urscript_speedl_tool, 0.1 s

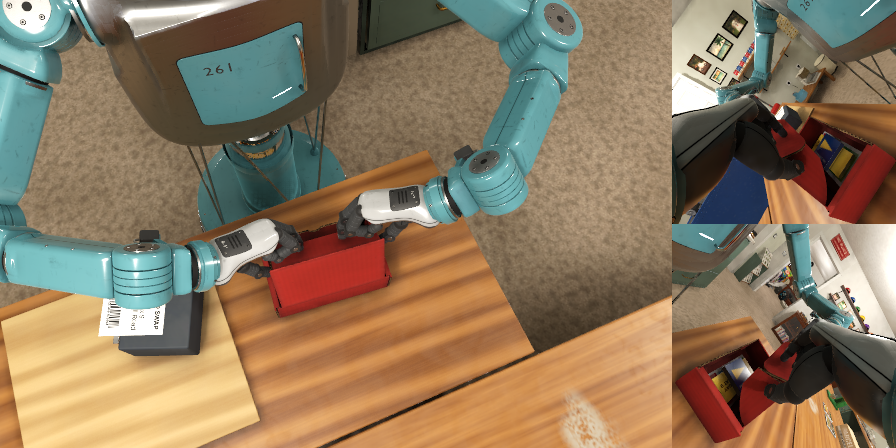R -86 773 248, 38 92 0, 78 -32 54, 28, tips 15 17 124, 16 77 125, 6 44 75. L 36 774 284, -33 92 -20, 94 33 -4, 29, tips 15 -17 124, 15 -77 125, 6 -43 74. Base. Camera 930, -1 93 37, 100 1 0

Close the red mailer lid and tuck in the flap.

speedl(in_tool([0.000, 0.000, 0.000, 0.00, 0.00, 0.00]), a=5) # right
rq_move(187) # right
set_thumb([0.000, 0.000, 0.000]) # right
set_index([0.000, 0.000, 0.000]) # right
set_middle([0.000, 0.000, 0.000]) # right
speedl(in_tool([-0.003, -0.004, -0.001, 0.00, 0.00, 0.00]), a=5) # left
rq_move(219) # left
set_thumb([0.000, 0.000, 0.000]) # left
set_index([0.000, 0.000, 0.000]) # left
set_middle([0.000, 0.000, 0.000]) # left
set_base([0.000, 0.000, 0.00])
